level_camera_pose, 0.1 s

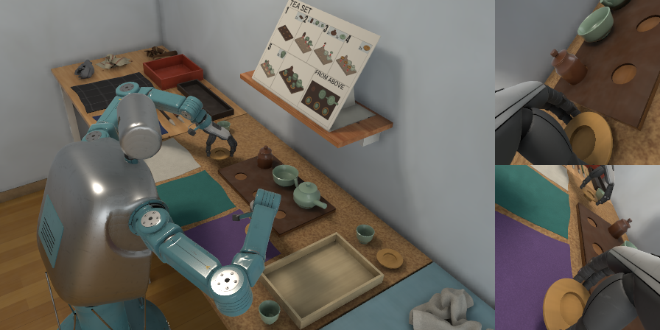R 39 1039 1089, -1 100 0, -6 0 100, 71, tips 15 0 125, 21 86 125, 4 86 125. L -94 1044 1516, -1 100 0, -99 -1 -10, 72, tips 14 -1 125, 21 -89 126, 4 -87 125. Base. Camera 1098, 1 59 81, 100 -1 0
R510760522499600500494500600071t500500500i500500500m500500500 L477761629499600500401499490072t500500500i500500500m500500500 B500500500

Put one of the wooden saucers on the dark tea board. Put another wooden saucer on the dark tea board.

R514760530500600500500500600057t500512501i500492500m500495500 L481761623500600500400500496057t500488501i500507500m500503500
